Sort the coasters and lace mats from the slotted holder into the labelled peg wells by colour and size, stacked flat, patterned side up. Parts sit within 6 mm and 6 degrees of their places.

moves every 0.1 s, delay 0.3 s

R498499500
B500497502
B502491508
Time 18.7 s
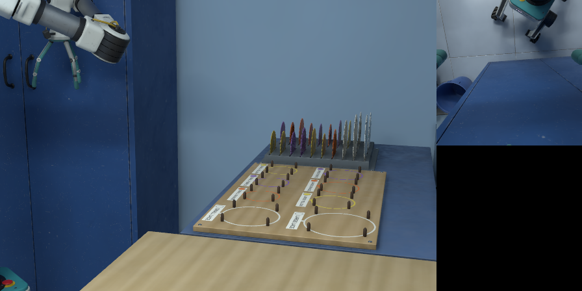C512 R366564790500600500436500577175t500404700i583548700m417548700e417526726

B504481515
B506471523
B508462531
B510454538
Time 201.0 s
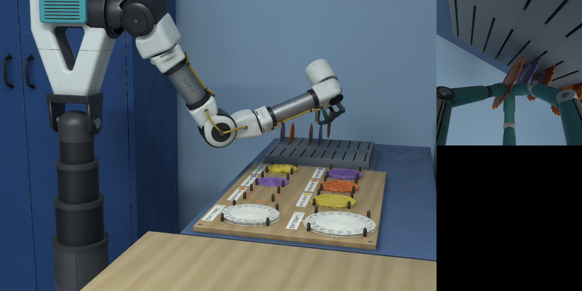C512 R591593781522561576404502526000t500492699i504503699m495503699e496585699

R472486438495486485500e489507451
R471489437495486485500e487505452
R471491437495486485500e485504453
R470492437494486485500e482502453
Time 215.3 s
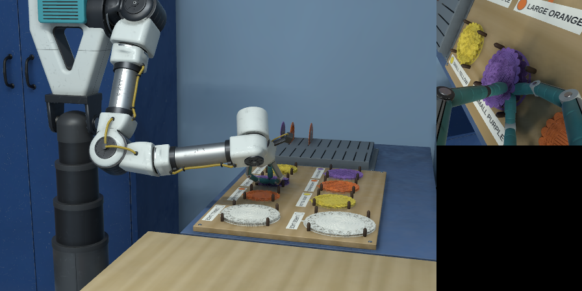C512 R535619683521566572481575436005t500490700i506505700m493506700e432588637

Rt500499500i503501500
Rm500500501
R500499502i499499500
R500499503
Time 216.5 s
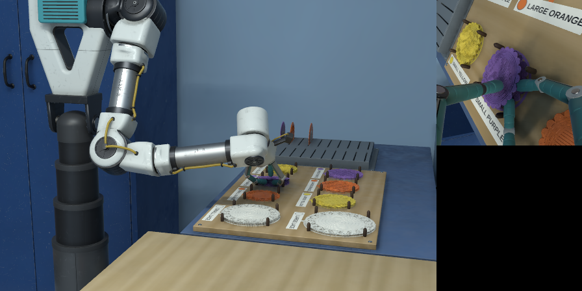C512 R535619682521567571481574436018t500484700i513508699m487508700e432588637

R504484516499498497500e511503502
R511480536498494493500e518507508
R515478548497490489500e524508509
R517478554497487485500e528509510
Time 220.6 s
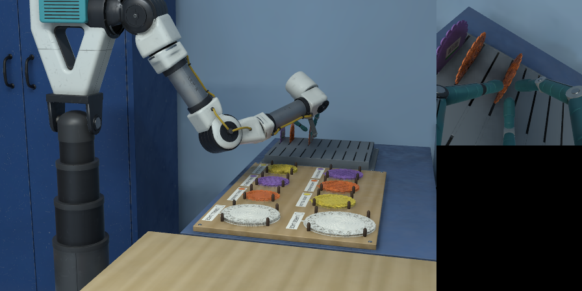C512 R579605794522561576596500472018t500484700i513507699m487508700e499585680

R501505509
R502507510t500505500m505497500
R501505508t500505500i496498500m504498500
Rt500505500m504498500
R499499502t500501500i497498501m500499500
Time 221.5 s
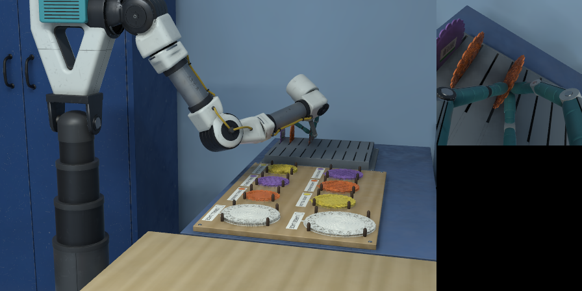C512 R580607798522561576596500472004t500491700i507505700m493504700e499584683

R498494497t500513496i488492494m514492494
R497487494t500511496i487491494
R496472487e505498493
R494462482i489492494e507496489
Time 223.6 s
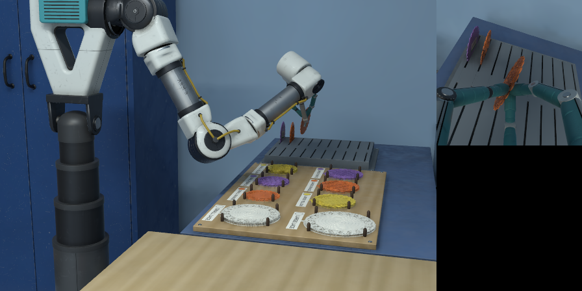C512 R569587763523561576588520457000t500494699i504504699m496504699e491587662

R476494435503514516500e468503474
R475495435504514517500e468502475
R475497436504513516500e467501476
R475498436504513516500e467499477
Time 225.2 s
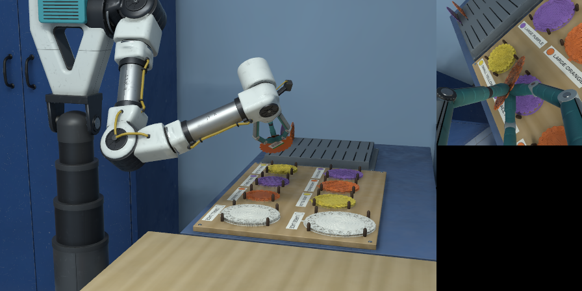C512 R536588675522565572511572431000t500494699i504504699m496504699e442582624

R480535451502509512500
R485542467501506508500
R491545483e492505509
R496544496
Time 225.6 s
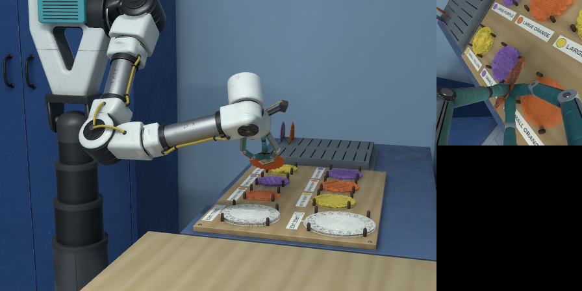C512 R529596655521566572488575435000t500494699i504504699m496504699e430576619

R499539502500501500500t500511496i487491494m513491494
R500530503t500504499i496497498m505497498
R500521503t500499500i501500500m499500500
R500510502499500500500t500498500
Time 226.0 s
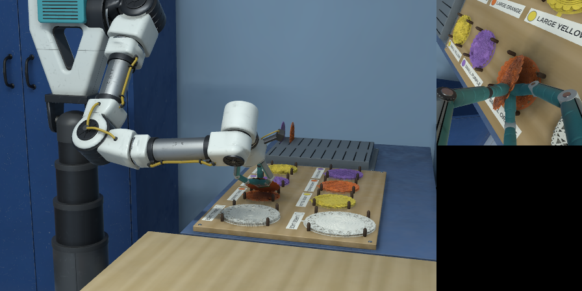C512 R526611648520566572482575436000t500494699i504504699m496504699e426577621

Rt500498500i501499499m498500499
Rt500498500i502500499
Rt500495500i506502500m495502500
Rt500493500i508503500m493502500
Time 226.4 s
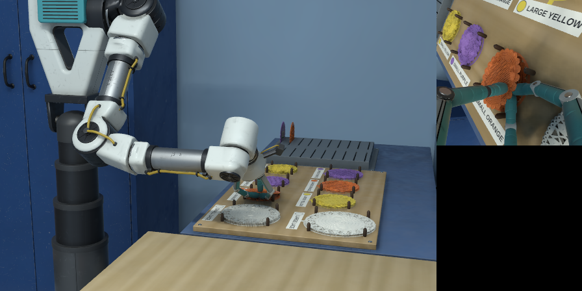C512 R526618649521566572481575436004t500491699i506506700m494506700e425578624

Rt500495500i506502500
Rt500499500i502500500m497500500
R500499501
R500500503
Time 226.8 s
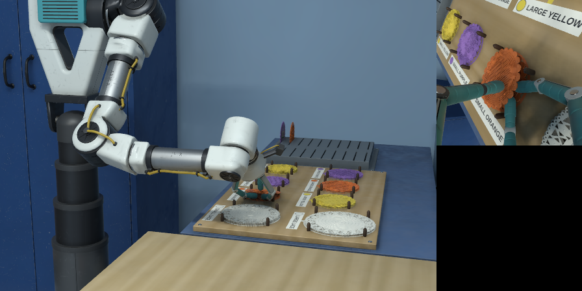C512 R526619649520567572481575436017t500484699i512508699m488508699e425578624

hold
hold
hold
hold
R497498494
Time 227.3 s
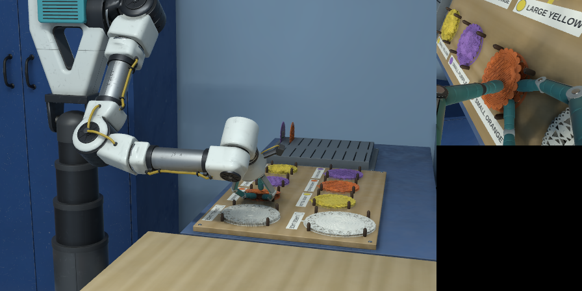C512 R526619649520567572481575436018t500485699i513508699m486508699e425579624

R495497486
R493494480
R494491483e502496493
R499487500500501500500
R505485520500502502500
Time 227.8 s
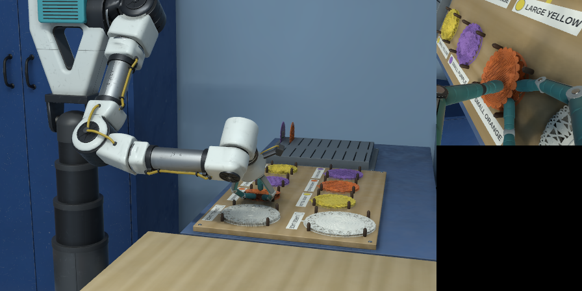C512 R525619648521567572481575436018t500485699i513508699m486508699e425578623

R511482542502505505500
R515479556503508509500e514512511
R517479564505511513500e518515515
R517480568505512515500e521517517
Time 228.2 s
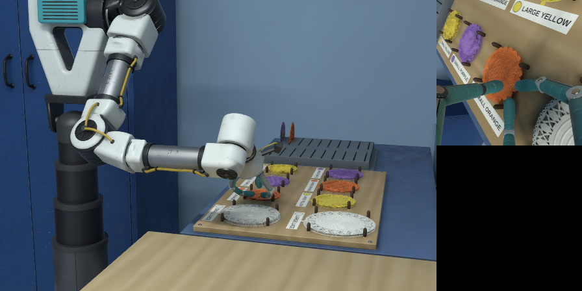C512 R525615646521567572480575436018t500485699i513508699m486508699e425577622

R516483569506513516500e523517519
R516484569506514516500e525518521
R516486569506515516500e526518523
R516487569506514516500e528519526
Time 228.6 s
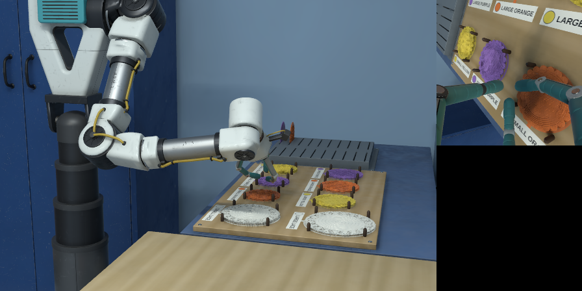C512 R530609665520566572464573443018t500485699i513508699m486508699e429582626

R516489569506514516500e530518529
R516490569506514516500e531518532
R515491570505514516500e531517535
R515492570505514516500e530516538
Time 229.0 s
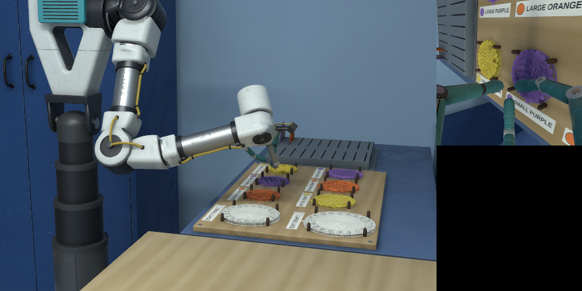C512 R536604689519565573442568455018t500485699i513508699m486508699e437588634

R515494570505514516500e530515542
R515494570506515516500e528514546
R515496570506515516500e527512549
R514496570506514516500e525510552
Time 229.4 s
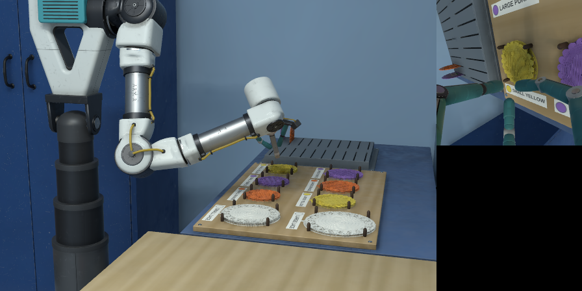C512 R541602712519564574424557470018t500485699i513508699m486508699e447593646

R515497569505514515500e523507554
R514497569505514515500e520504556
R514498569505515515500e518501557
R514499570506515516500e516499558
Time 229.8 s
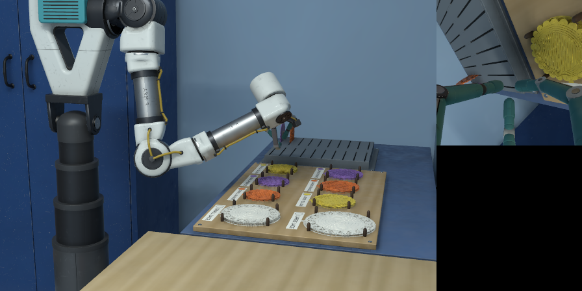C512 R547600736520563575410543488018t500485699i513508699m486508699e456598662

R514500569506514516500e513496559
R514501569506514516500e511493559
R514502569505514515500e509490558
R513503567505513514500e508488555
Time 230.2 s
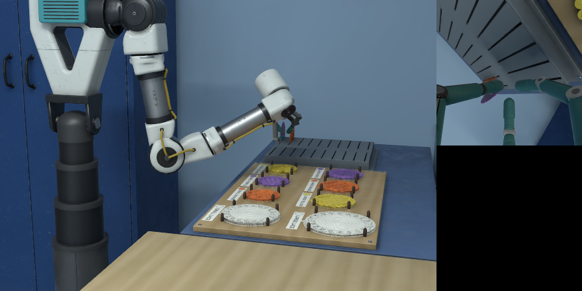C512 R552600760521562576403525506018t500485699i513508699m486508699e462599681

R512504561503510510500e508488547
R510505552502506506500e508488537
R507506538501503503500
R505506524
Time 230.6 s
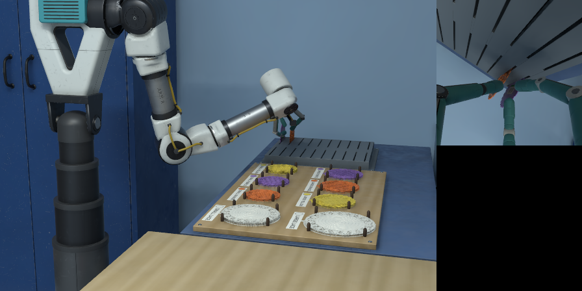C512 R557601784521561576403506522018t500485699i513508699m486508699e465596701

R502504512
hold
hold
hold
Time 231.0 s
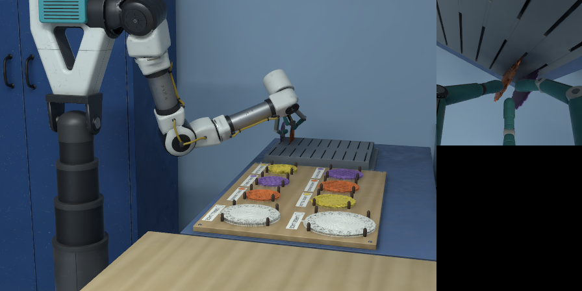C512 R561604799521561576404500527018t500485699i513508699m486508699e467593711

hold
hold
R499498498
R499498497
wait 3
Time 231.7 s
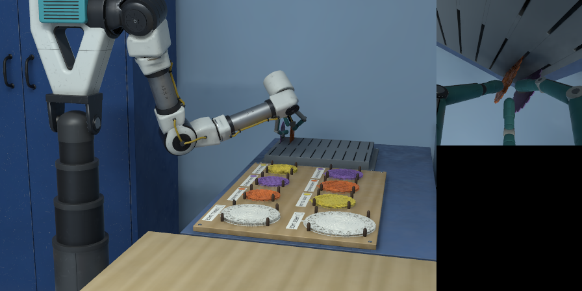C512 R561605800521561576404500527018t500485699i513508699m486508699e467593711

R500503504t500501500i499499500m501499500e505501495
R501506509t500504500i497498500m503498500e510501491
R502508510500501500500i497498500m503498500e510501492
R501505508t500504500i496498500m504498500
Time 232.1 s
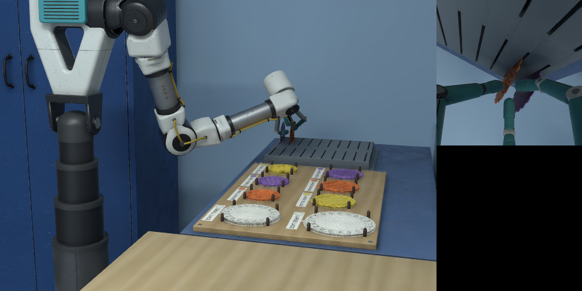C512 R561605799522561576404500527018t500485699i513508699m486508699e467593711

R500502505t500504500i496498500m503498500
Rt500504500m503498500
Rt500504500i496498500m504498500
Rt500499500i496497500m500501500
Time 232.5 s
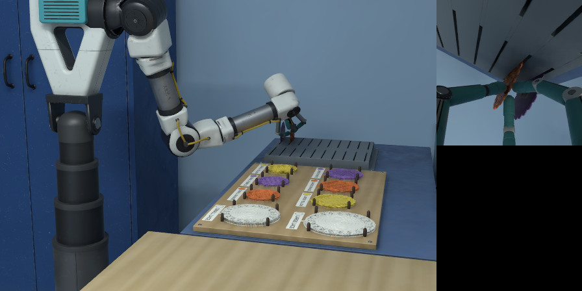C512 R562607802522561576404500528008t500489699i509505699m490505699e469593709

hold
R499498499t500503499i499498499m502498499
R499493497t500509497i494496496m508495497
R497487494t500512496i489493494m513492495
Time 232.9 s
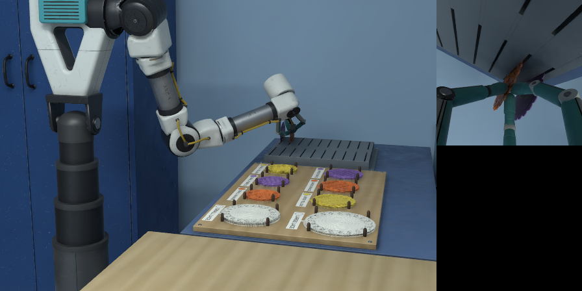C512 R562608803522561576404500528004t500490700i505504700m492505699e469593709

R495473487t500511496i488492494
R493463482i489492495m511493495
R495467484
hold
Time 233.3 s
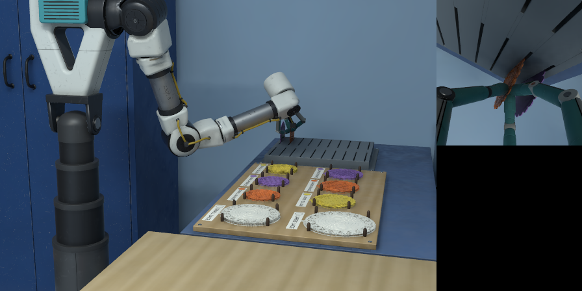C512 R562605802522561576404500528000t500493699i504504698m495504699e470593709

R498493497
hold
hold
hold
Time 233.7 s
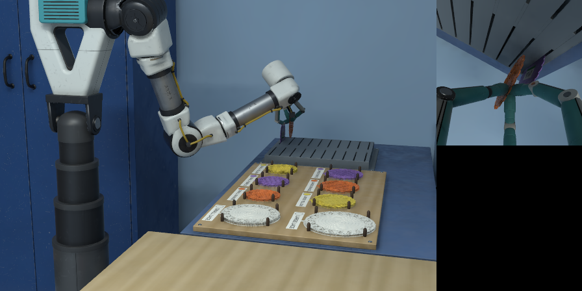C512 R560596798522561576404500528000t500493699i504504698m495504698e471593707

R496495488500499499500t500513495i485490493m515490493e499501496
R492491475500498498500t500514494i484489492m516490492
R487488456498495494500i483489492
R484487443497492490500t500514495m516490492e497510458
R482489434495488487500e497510449
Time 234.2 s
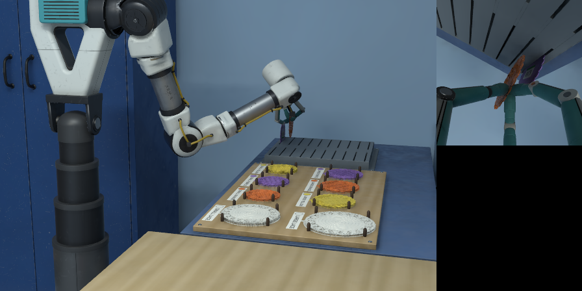C512 R560596797522561576404500528000t500493699i504504698m495504698e472593707

R482492431495486485500e496508444
R482495431494485484500e495506441
R482497431494485484500e492503439
R482498431494485483500e489500439
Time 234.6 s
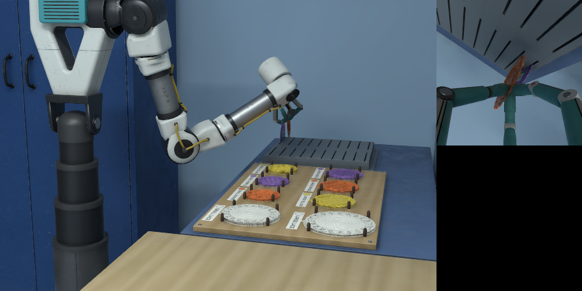C512 R556592780522561576403510520000t500493699i504504698m495504698e469596695

R482499431494485483500e485498440
R482500431494485483500e482495442
R482501431494485484500e479493444
R483502431494485484500e476490446
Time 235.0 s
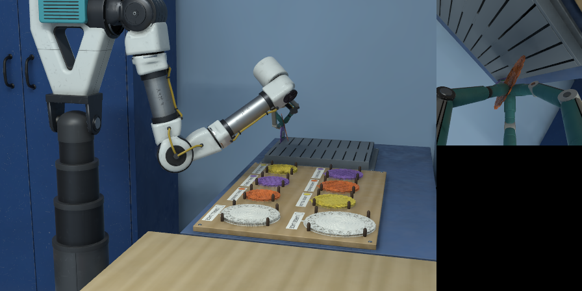C512 R550592757521562575404529502000t500493699i504504698m495504698e466598675

R483503431495485484500i484490493e474488448
R483504431495485483500e471486452
R483504431494485483500e469485456
R483505431494485483500i484489492e469483460
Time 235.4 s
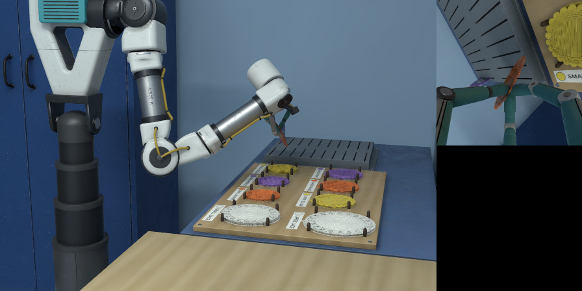C512 R544592733520564574413547484000t500493699i504504698m495504698e459596655

R483505431494485483500e469482463
R483507431494485484500e469482467
R483507432494485483500e471481470
R483508432494485483500e472481474
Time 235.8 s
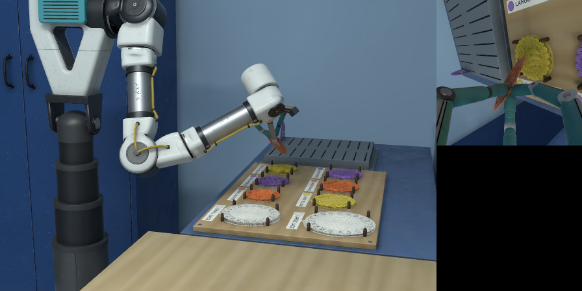C512 R539594709520564574429561466000t500493699i504504699m495504698e448591640

R483508433494485483500e474481476
R483509433494485483500e477481479
R484511433494486484500e480482481
R484513433494487485500e483483483
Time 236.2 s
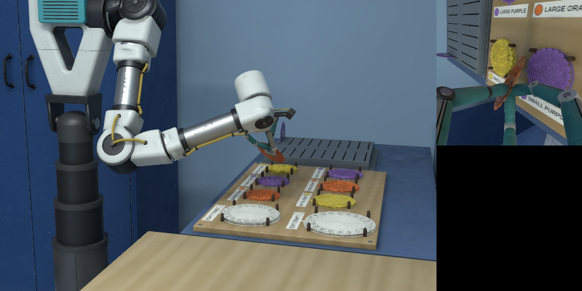C512 R534597686520565573449571451000t500493699i504504699m495504698e436585629

R484515436495489488500e486485485
R488521451497493492500
R492527469
R496533487
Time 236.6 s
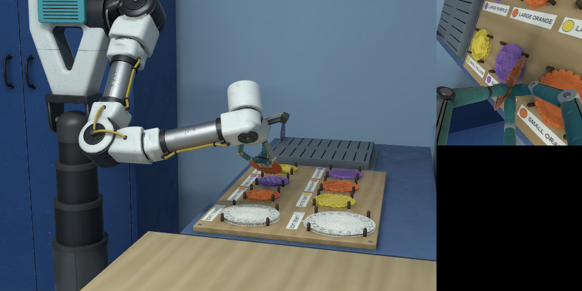C512 R528601662521566572472575440000t500493699i504504699m495504698e428578623

R499534498t500511496i487492494m512492494
R500529503499500500500t500504499i496497498m504497498
R500522504t500499500i501500500m499500500
Rt500498500i501500500m499500500
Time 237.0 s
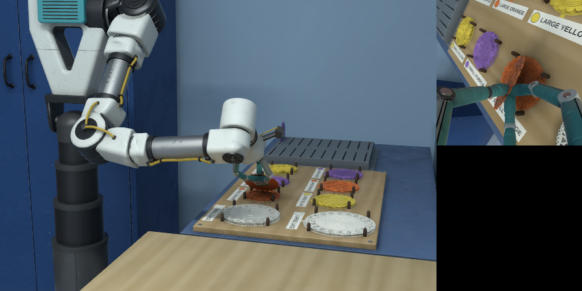C512 R525609649521566572481575437000t500493699i504504699m495504698e425576621

R499505502t500498500i501500500m499500500
Rt500498500i502500500m498500500
Rt500495500i506502500m495501500
Rt500494500i508502500m493502500
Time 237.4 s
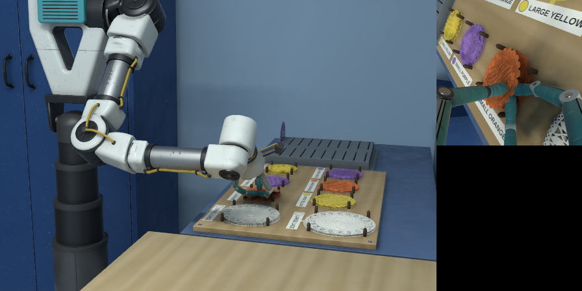C512 R525618649521566572481575437004t500491699i505506699m494506699e424578623

Ri506502500m495501500
Rt500499500
hold
R500499502
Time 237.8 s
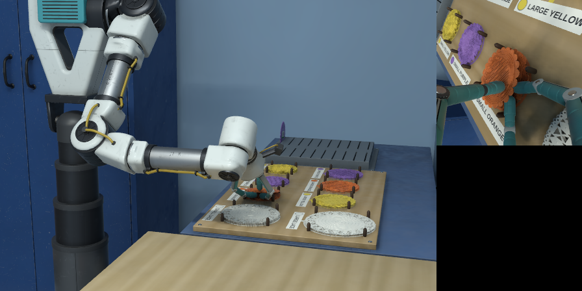C512 R525618649521566572481575436014t500486699i511507699m489507699e424578623

hold
R500499503i500499500
Re504503502
hold
hold
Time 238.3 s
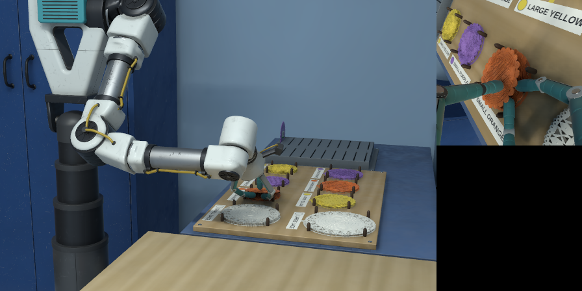C512 R525618649521567572481575436018t500484699i513508699m487508699e424578623

hold
R497498493
R495497486
R493495480
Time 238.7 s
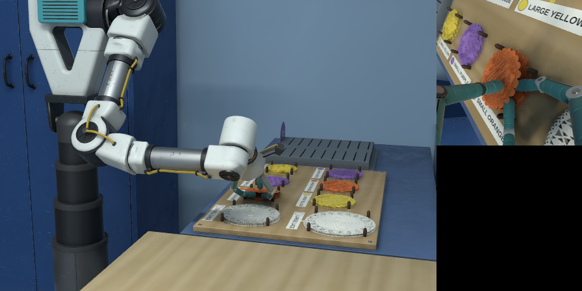C512 R525618650521566572481575436018t500484699i514508699m486507699e425579624

R494492483
R499487500499499499500
R505484521499498498500e505504503
R510481543498495494500e507510510
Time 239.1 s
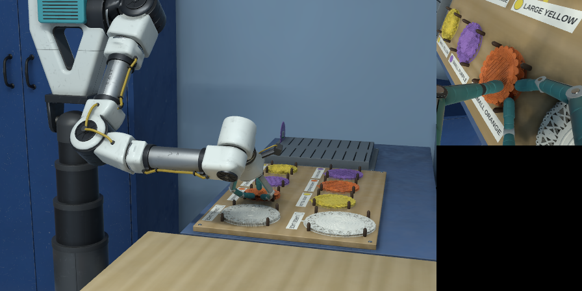C512 R524618646521567572481575436018t500484699i514507699m486507699e424577622

R513480557498492490500e510514514
R515479565497489487500e512515515
R515480567497487485500e515515516
R515482569496486484500e518515517
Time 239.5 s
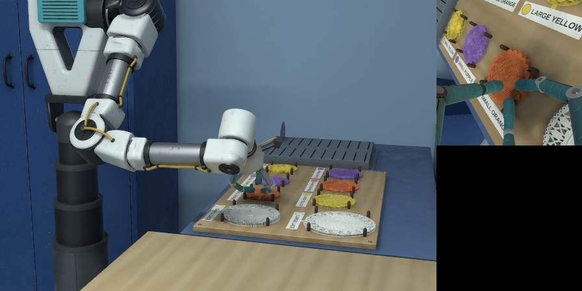C512 R525613650521567571484574435018t500484699i514507699m486507699e424577623

R514485569496486483500e519516518
R514486570496486483500e521516518
R513488570497486483500e523516519
R513489571497486483500e526515520
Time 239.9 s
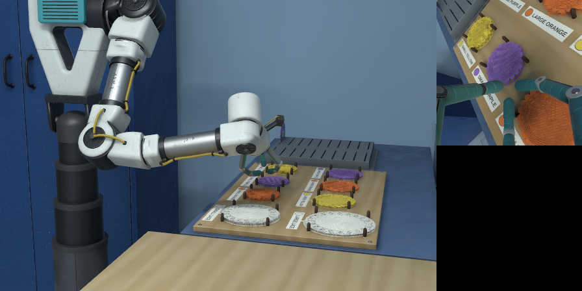C512 R531607672521566572506573431018t500484699i514507699m486507699e428582628

R512491570497486483500e527514521
R513491571496486483500e530514522
R512492571496486483500e532513523
R512494571496486483500e533512524
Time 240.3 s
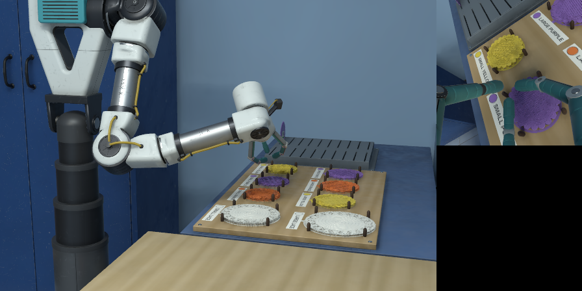C512 R535603695522565572531566431018t500484699i514507699m486507699e435588634

R512495570496486483500e534510524
R511496570497486484500e535509526
R511496570497486483500e536508527
R511497571496486483500e537506529
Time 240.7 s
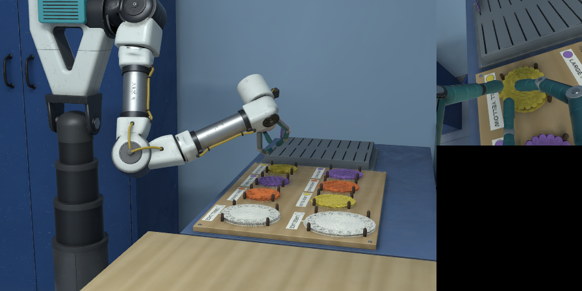C512 R540601719523564573554554436018t500484699i514507699m486507699e445592642

R511497571496486483500e537504530
R511499571496486483500e538502531
R511500570496486483500e537501532
R511501570496486483500e537500534
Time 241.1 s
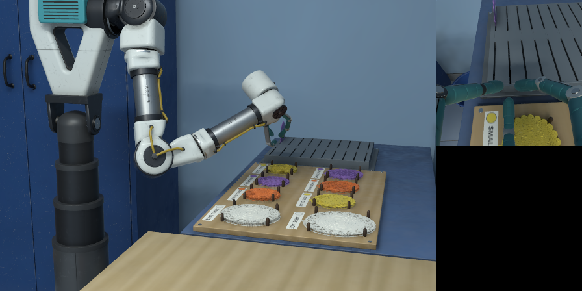C512 R544600743523563574573539444018t500484699i514507699m486507699e457595651

R510501570497486484500e536498536
R510502569497487484500e534496537
R510503568497488485500e532494538
R509504561498491488500e526493538
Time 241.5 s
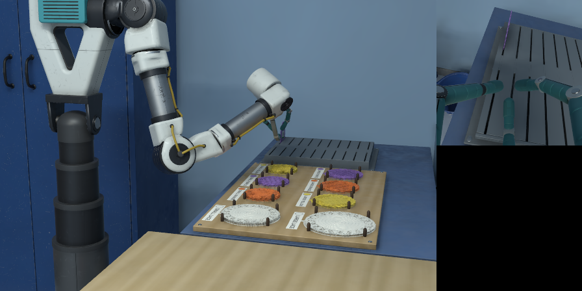C512 R548600767523562575588520457018t500484699i514507699m486507699e470595662

R508506553499494492500e520494535
R506507538e512496527
R504507525500499498500e507497519
R501504512
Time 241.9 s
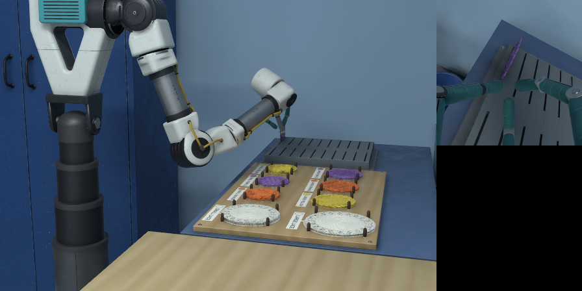C512 R552602791522561576595503470018t500484699i514507699m486507699e481594675

R500501504500500500500
hold
hold
hold
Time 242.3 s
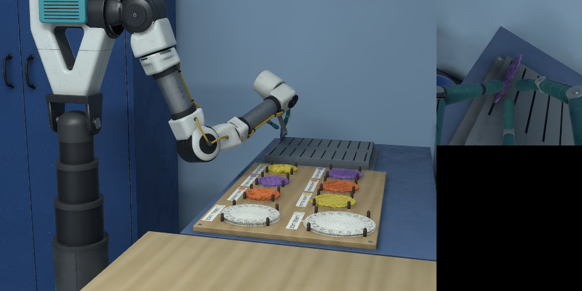C512 R554605802522561576596500472018t500484699i514507699m486507699e484593682

hold
R498498499
R498498498
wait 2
R499498499
hold
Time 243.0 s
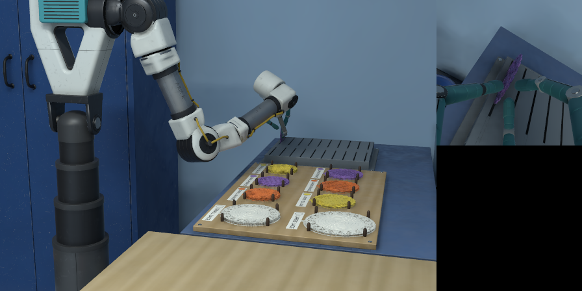C512 R554605802522561576596500472018t500484699i514507699m486507699e484593682

hold
R500502504t500503500i496498500m504498500
R502506509
R502507511t500503500i496498500
R502506508t500503500i496498500m503498500
R500502504t500503500i496498500m503498500
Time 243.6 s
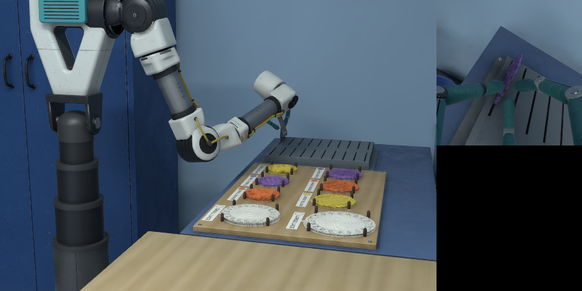C512 R554605802522561576596500472014t500486699i512506699m488506699e484593682

Rt500503500i496498500m503498500
Rt500503500i496498500m504498500
Rt500498500i496497500
Rt500501500i497498499m502499499
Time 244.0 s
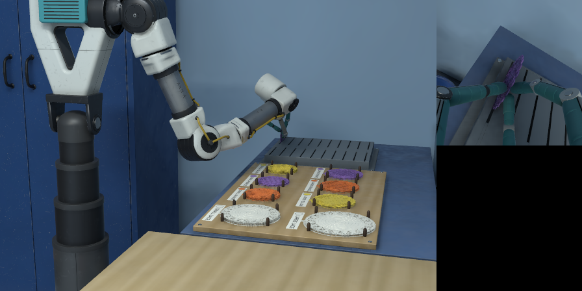C512 R555607805522561576596500472005t500490699i507504699m492504699e484592684

Rt500506498i493495496m507496497
R498494497t500511496i488493493m512494494
R497487494i488493494e502500499
R496472487m512494495e505499496
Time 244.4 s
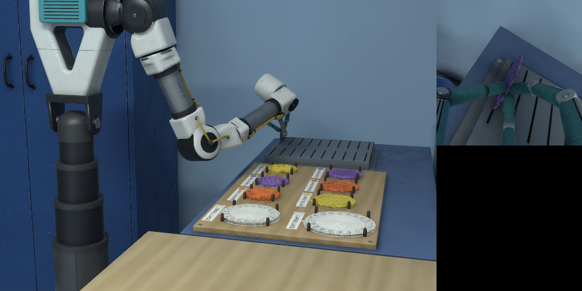C512 R555607805522561576596500472002t500489699i505503700m494503699e484592684

R494463482e507497493
R495467485e508497494
R496481491
hold
